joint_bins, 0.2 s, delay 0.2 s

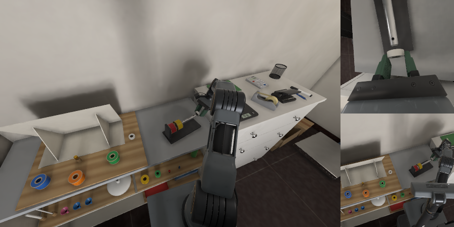R joints 32 50 69 21 87 36, 520 -209 82, -15 51 -85, 96 27 0, 34. Torso joints 488. Base. Camera 18 142 658, 67 -21 -71, -30 -95 0

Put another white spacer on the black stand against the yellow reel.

127 126 132 129 125 128 91 128 128 128 128
